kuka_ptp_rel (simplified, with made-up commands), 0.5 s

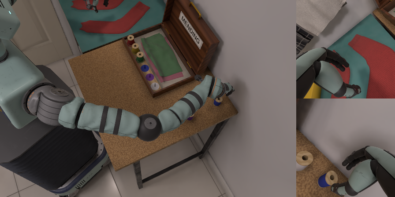R joints 54 69 -44 57 82 -56 38, 620 -546 84, 1 0 -100, 94 -34 1, 43, tips 12 11 104, 17 67 105, 3 67 105. L joints 62 50 -49 104 69 -95 89, 569 163 122, 1 0 -100, -100 0 -1, 44, tips 13 -11 104, 17 -68 105, 3 -68 105. Torso joints 235. Base. Camera 8 -716 1189, 31 31 -90, 70 -71 0

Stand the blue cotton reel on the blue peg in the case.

R: PTP_REL {A1 -1.35, A2 -3.94, A3 -0.31, A4 -4.78, A5 -2.23, A6 4.59, A7 -3.04}
R: GRIP(40.3)
R: SET_thumb({thumb_x -0.1, thumb_y 3.2, thumb_z 0.0})
R: SET_index({index_x 0.0, index_y -3.0, index_z 0.0})
R: SET_middle({middle_x 0.0, middle_y -1.7, middle_z 0.1})
